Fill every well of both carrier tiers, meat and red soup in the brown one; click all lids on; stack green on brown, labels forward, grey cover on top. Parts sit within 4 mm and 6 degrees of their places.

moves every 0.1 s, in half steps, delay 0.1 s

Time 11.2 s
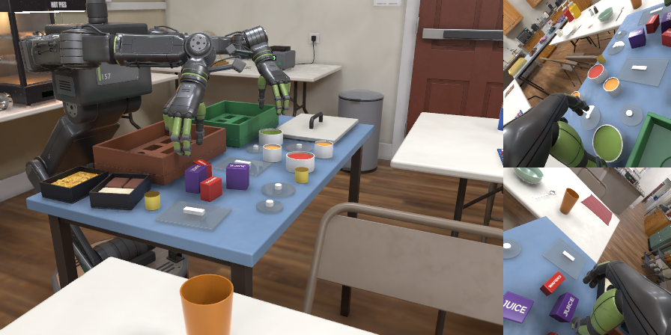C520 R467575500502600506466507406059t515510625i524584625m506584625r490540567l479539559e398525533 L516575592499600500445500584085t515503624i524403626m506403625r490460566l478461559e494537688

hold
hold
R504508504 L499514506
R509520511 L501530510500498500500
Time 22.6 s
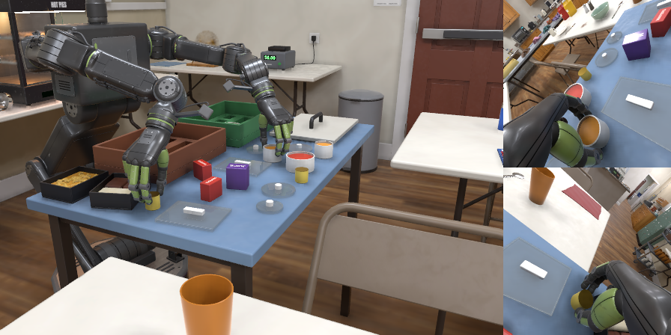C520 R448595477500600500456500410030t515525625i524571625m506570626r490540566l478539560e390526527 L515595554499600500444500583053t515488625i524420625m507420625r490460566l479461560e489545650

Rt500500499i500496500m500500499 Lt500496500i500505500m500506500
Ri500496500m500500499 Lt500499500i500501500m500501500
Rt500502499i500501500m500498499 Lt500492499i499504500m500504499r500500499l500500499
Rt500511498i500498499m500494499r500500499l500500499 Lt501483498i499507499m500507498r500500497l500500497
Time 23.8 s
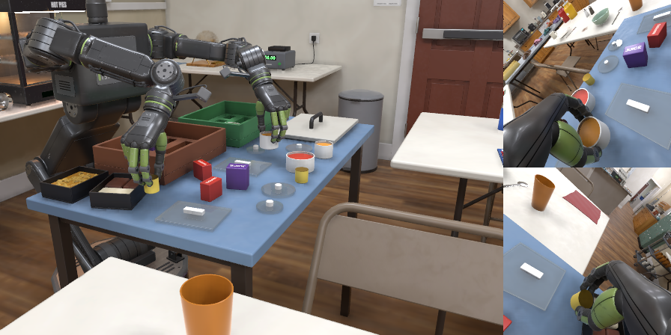C520 R447584481500600499461500408025t516527624i524566625m506567626r490540560l479540554e384517525 L512584556500600500445500584044t515485624i524425626m506426625r490460560l479460554e491539654

R470446599502454502500t501520494i499491498r500501498l500501498 L417442566500508500500
R469464609502450502500t501521494m500489496r500501498 L412456569500508502500
R466480613502446502500l500501499 L410468571502508502500r499499499l500499499
R466492615502444500500l500501499e442482494 L406480573502508502500
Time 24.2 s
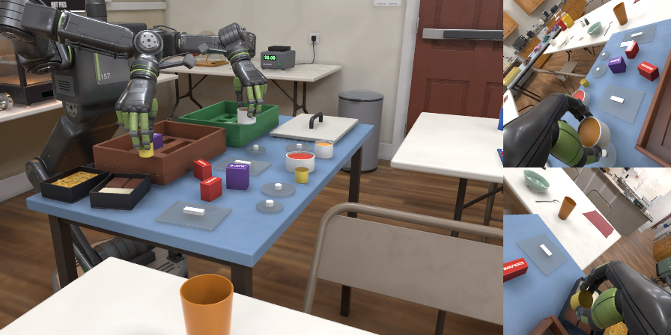C520 R441571501500600499493499400024t516527624i524566625m507567626r490541557l479541552e368505522 L495571570500600499449501586044t515485624i524425626m506426625r490459557l479460552e494534667

R468506611504448500500r499501499e456488497 L406488573502508500500
R469522603504452502500 L412496569502508500500r500498499l500499499
R476532580502462502500 L428502557502508502500
R487536549502476500500 L450508539
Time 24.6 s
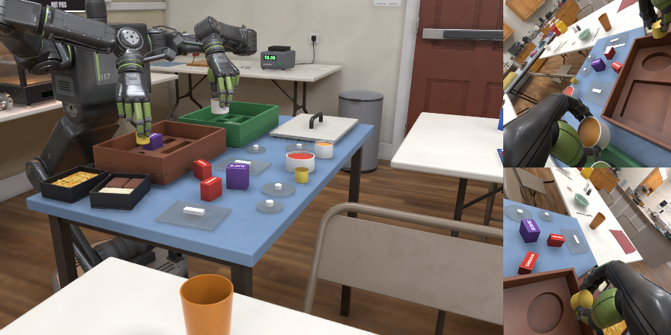C520 R434572525500600499532499405024t516527625i524566625m507567626r490542556l478542551e357503521 L476568585501600500454501589044t515485624i524425626m506426625r490458556l478459551e495532677

R494530521502490500500 L470510521502502502500
R497514508 L487506509
hold
hold
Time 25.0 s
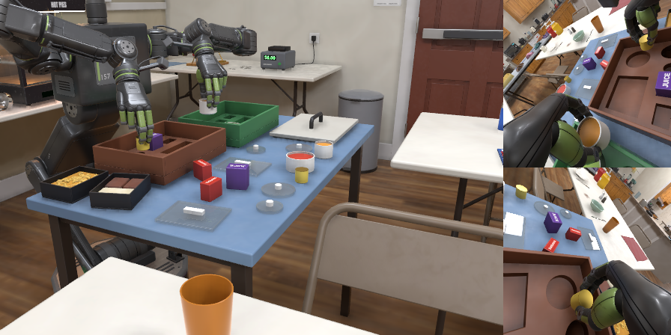C520 R432578531500600500542499409024t516527625i524566625m507567626r490542556l478542551e357505520 L469569591500600500456500590044t515485624i524425626m506426625r490457556l478458550e495533680

hold
B496502500
B485508501
B472515501
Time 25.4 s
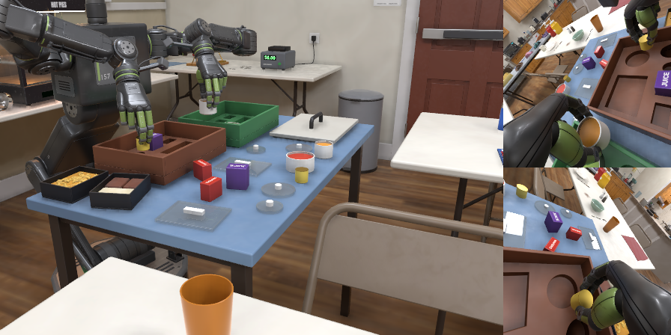C520 R432578532500600500542500409024t516527625i524566625m507567626r490542556l478542551e357505521 L468570591499600501456499590044t515485624i524425626m506426625r490457556l478458550e495533680

B464520501
R495490512498498500500 B464520501
R500498502 B473515501
Rm499488495r500501499 B488507501
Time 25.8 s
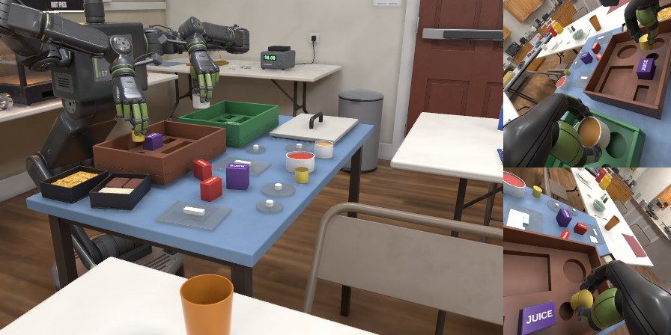C520 R426577548500600499543499410024t516527625i524566625m507567626r490542556l478542551e351505535 L462569607500600500456500590044t515485624i524425626m506426625r490457556l478458550e489533695

hold
hold
hold
hold
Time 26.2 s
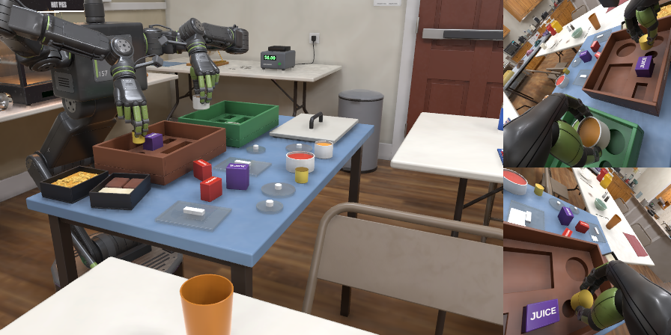C520 R426579549500600500543500410024t516527625i524566625m506567625r490543556l478542551e350505538 L462570609499600501456499590044t515485624i524425626m506426625r490457556l478458550e487533698

hold
hold
hold
hold
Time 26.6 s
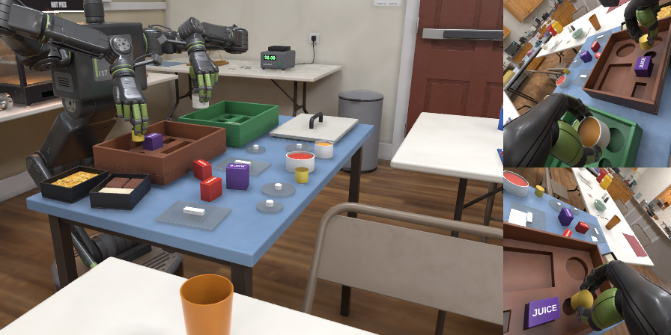C520 R425578550500600500543499410024t516527625i524566625m506567625r490543556l478542551e350505538 L461569610500600500456500590044t515485624i524425626m506426625r490457556l478458550e487533698

hold
R494502503498500498500 L498514500
R492510503 L496532500
R494518503498500498500 L496548500
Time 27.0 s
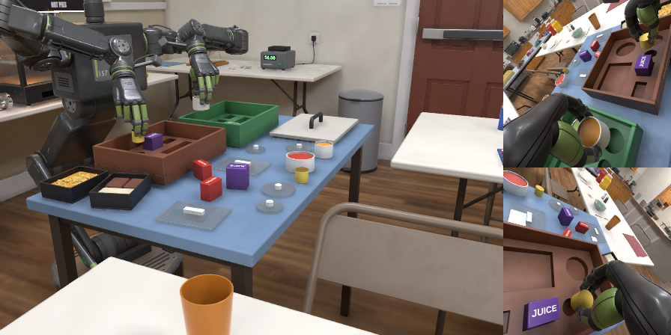C520 R425579550501600499543499410024t516527625i524566625m506567625r490543556l478542551e350505538 L461572609499600500456499590044t515485624i524425626m506426625r490457556l478458550e487534698

R496522502 L498558500498500500500
R498520502 L500550502
R498514502 L500534502
L498516502
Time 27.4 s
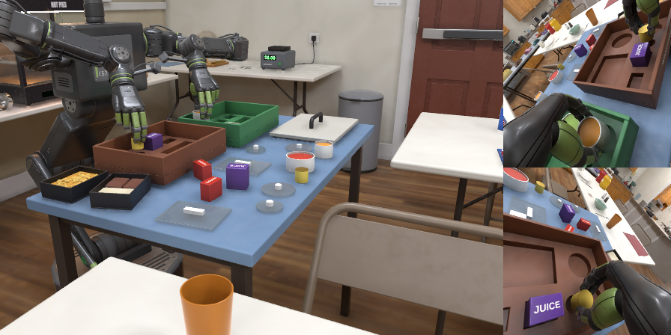C520 R424583550502600499543498410024t516527625i524566625m506567625r490543556l478542551e350508537 L461583609499600500456500590044t515485624i524425626m506426625r490457556l478458550e487540699

L498504502
hold
hold
R500504502 L500502502t503478496
R500508502 L500508502
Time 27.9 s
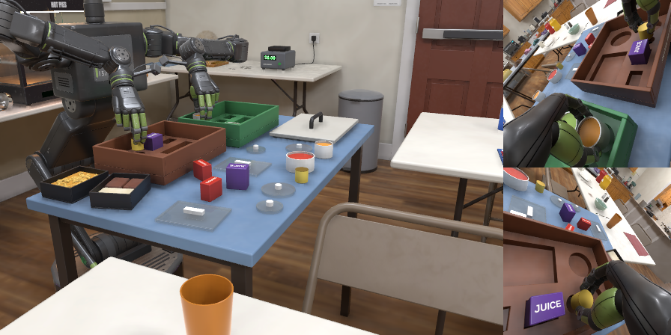C520 R424584550502600499543498410024t516527625i524566625m506567625r490543556l478542551e351508537 L461585609500600499456500590044t515485624i524425626m506426625r490457556l478458550e487541699

R500514502 L500514502502500500500
R500518502 L498518502
R500526502 L498526502
R498528502 L498528500
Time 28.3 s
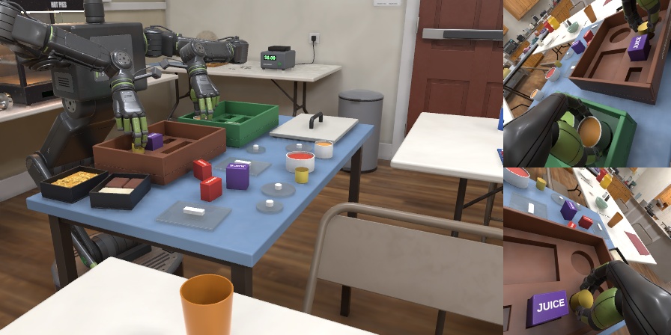C520 R425587550502600499543498410024t516527625i524566625m506567625r490543556l478542551e352510537 L461588609499600501456499590044t516485625i524425626m506426625r490457556l478458550e487543699

R498518502 L500518502t500478496
hold
hold
hold
